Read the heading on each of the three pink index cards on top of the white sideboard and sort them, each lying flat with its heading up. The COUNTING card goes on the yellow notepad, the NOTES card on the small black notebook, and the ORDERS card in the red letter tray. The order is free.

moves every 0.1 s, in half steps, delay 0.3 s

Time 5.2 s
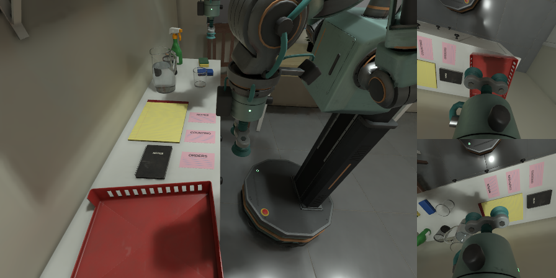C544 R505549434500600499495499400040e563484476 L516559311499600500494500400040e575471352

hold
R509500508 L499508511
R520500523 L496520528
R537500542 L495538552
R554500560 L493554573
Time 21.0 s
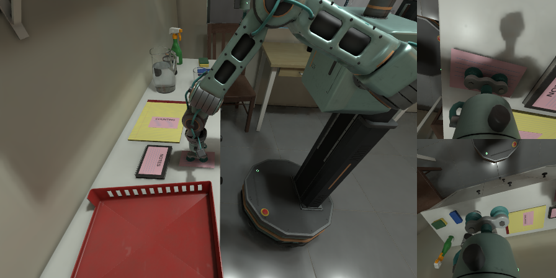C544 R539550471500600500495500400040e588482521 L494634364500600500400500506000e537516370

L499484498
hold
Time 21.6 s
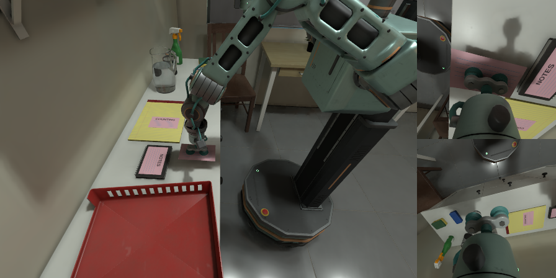C544 R539549471500600500495500400040e588482521 L494625364500600500400500506000e540509371

L487472467500498500500
L478458446500496500500
L471450426500494500500
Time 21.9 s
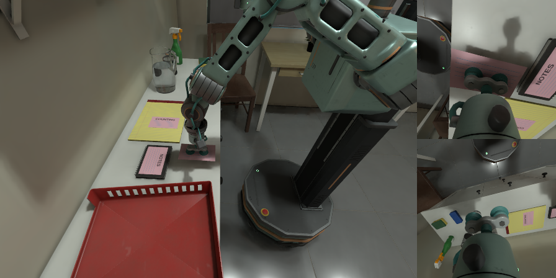C544 R539549471500600500495500400040e588482521 L494625364500600500400500506000e540509371

L464452411500494500500
L462460405500494500500
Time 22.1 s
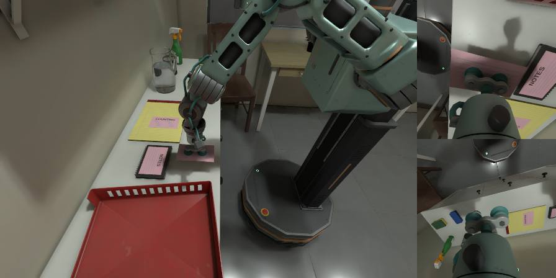C544 R539549471500600500495500400040e588482521 L492622359500600500400500505000e541507369

L462470401500494500500
L460478399500494500500
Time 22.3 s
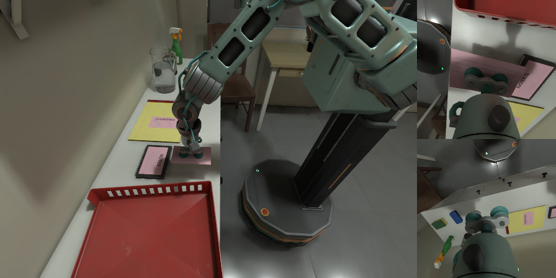C544 R539549471500600500495500400040e588482521 L489616351500600500400500503000e541505364

L459490398498494501500
L459500398498494501500
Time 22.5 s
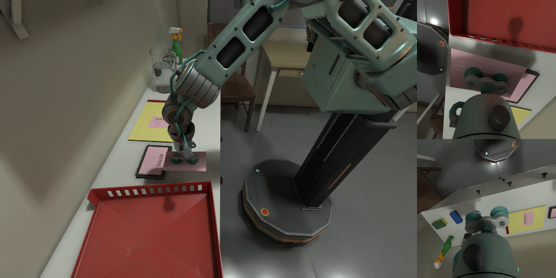C544 R539549471500600500495500400040e588482521 L484612341500600500400500500000e540505357

L462518401
L462534405500496500500
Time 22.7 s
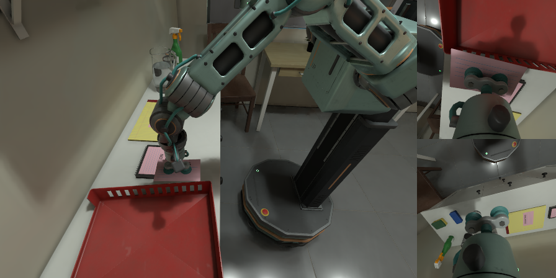C544 R539549471500600500495500400040e588482521 L480610330501600500400501498000e539506350

L465556416500494500500
L471574429498494501500
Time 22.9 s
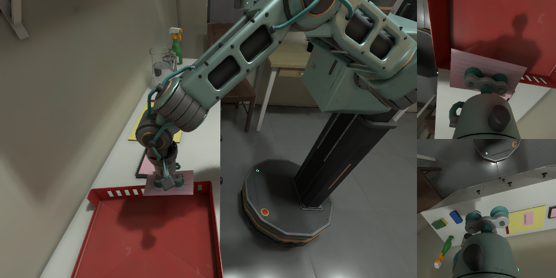C544 R539549471500600500495500400040e588482521 L476610319500600500400500496000e538510343

L481586452500494503500
L488584474
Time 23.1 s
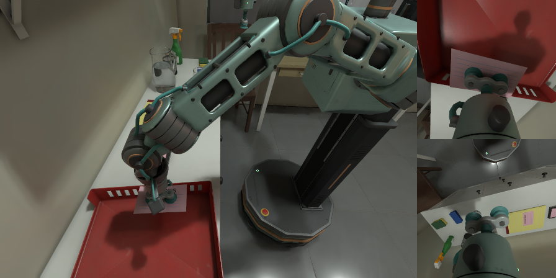C544 R539549471500600500495500400040e588482521 L471616307501600500400501494000e535523332

L495568491
L497546500498498501500
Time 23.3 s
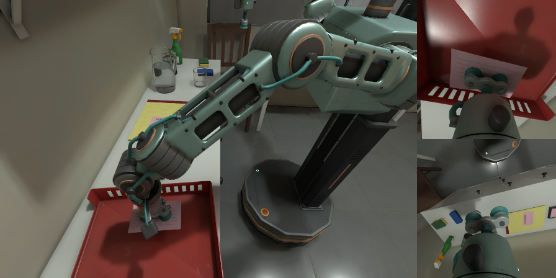C544 R539549471500600500495500400040e588482521 L469623302501600500400501493000e534528329

L498522501
hold
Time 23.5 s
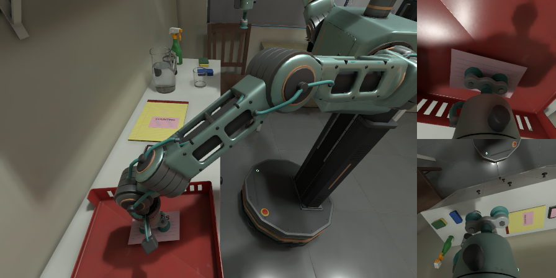C544 R539549471500600500495500400040e588482521 L468632300501600500400501491000e533537326

L501504502
hold
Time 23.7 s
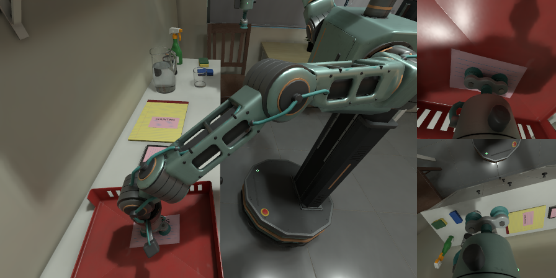C544 R539549471500600500495500400040e588482521 L468635300500600500400500491000e533542325

L501504502500500500530
L501502502
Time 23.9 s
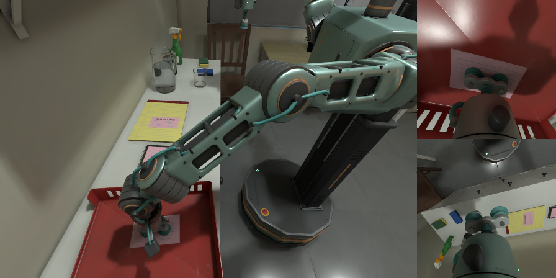C544 R539549471500600500495500400040e588482521 L468635300500600500400500490000e533543325

L501500502
hold
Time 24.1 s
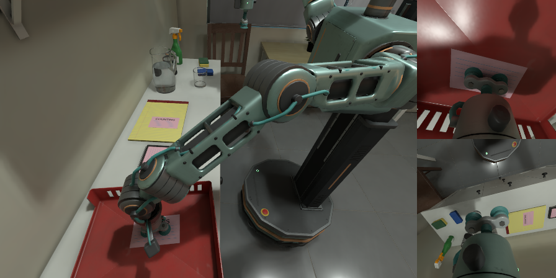C544 R539549471500600500495500400040e588482521 L468635300500600500400500490000e533542325

L500496500
L501482502
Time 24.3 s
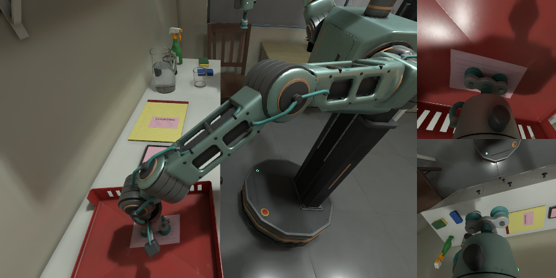C544 R539549471500600500495500400040e588482521 L468635300500600500400500490040e533542325

L504464502
L515442506
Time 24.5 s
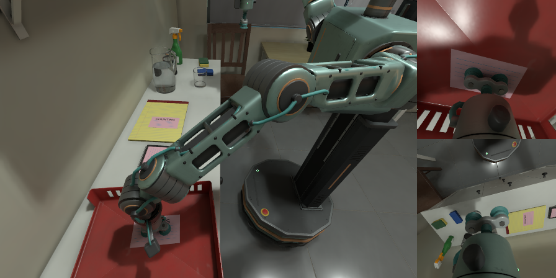C544 R539549471500600500495500400040e588482521 L468635300500600500400500490040e533542325

L531428511
L546422517
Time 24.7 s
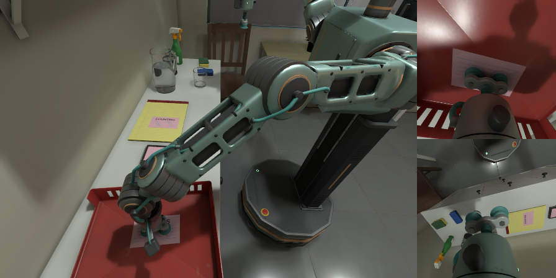C544 R539549471500600500495500400040e588482521 L468633300500600500400500490040e533541326

L559424520
L563426522e534398527
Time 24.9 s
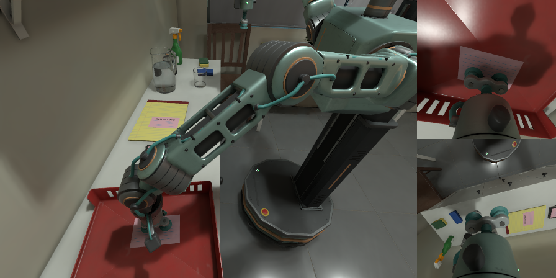C544 R539549471500600500495500400040e588482521 L470627301500600500400500490040e533535327

L566430523502500499500e538406526
L566436523e540416529
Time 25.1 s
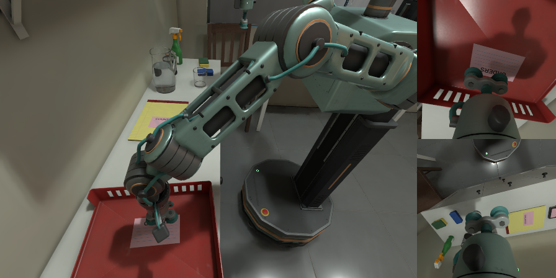C544 R539549471500600500495500400040e588482521 L477617303499600500400499490040e536518332

L560440522
L543452517
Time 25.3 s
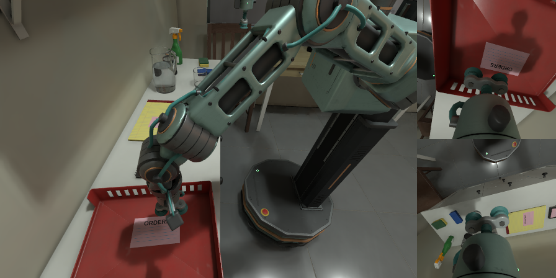C544 R539549471500600500495500400040e588482521 L482611305499600500400499490040e538513333

L529466511
L514484505
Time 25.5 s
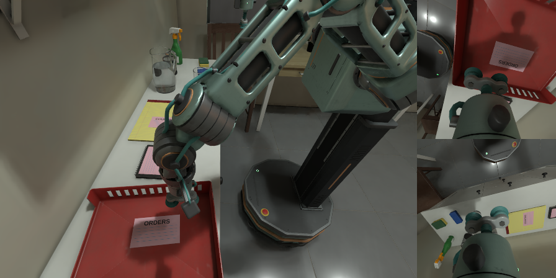C544 R539549471500600500495500400040e588482521 L489605307499600500400499490040e542504336

hold
hold
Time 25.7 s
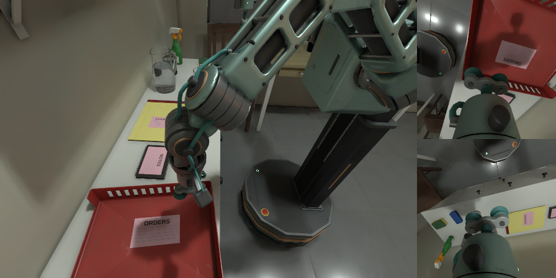C544 R539549471500600500495500400040e588482521 L493600309499600500400499490040e546498339

hold
hold
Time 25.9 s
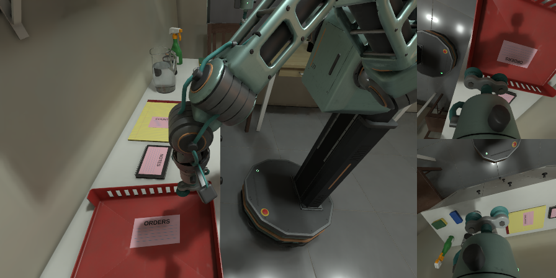C544 R539549471500600500495500400040e588482521 L494599309500600500400500490040e548496340

hold
hold
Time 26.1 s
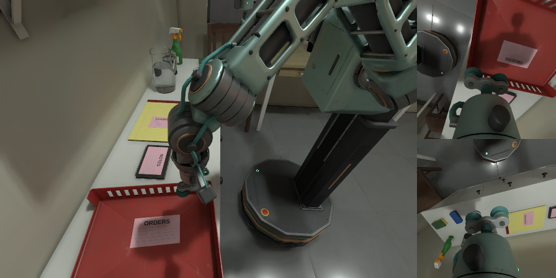C544 R539549471500600500495500400040e588482521 L494599309500600500400500491040e548496340

hold
hold
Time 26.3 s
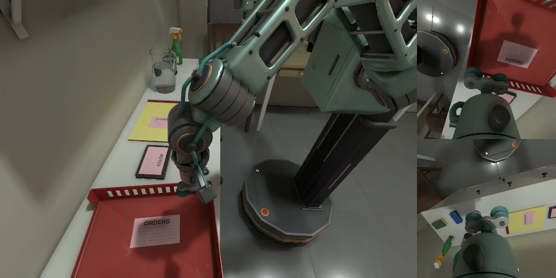C544 R539549471500600500495500400040e588482521 L494599309500600500400500491040e548496340

hold
hold
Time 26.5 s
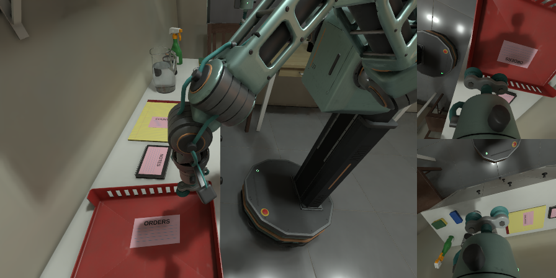C544 R539549471500600500495500400040e588482521 L494599309500600500400500491040e548496340

hold
hold
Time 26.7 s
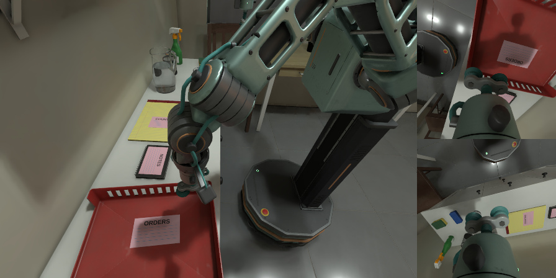C544 R539549471500600500495500400040e588482521 L494599309500600500400500491040e547496340

done
